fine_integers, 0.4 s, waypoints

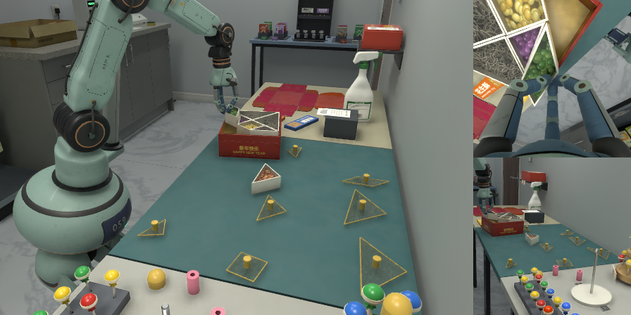R 249 380 123, 7 0 -100, -98 -19 -7, 0, tips 0 -9 146, 6 4 146, -6 4 146. Base. Camera 653 -774 537, -27 86 -44, 95 30 0
24938,37990,12277,-23838,19758,-760,0,0,-928,14638,591,432,14587,-553,424,14594,0,0,0

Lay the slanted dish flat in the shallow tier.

24934,37991,11321,-23834,19752,-761,0,0,308,13927,-837,-489,13592,844,-515,13623,16,1,-1
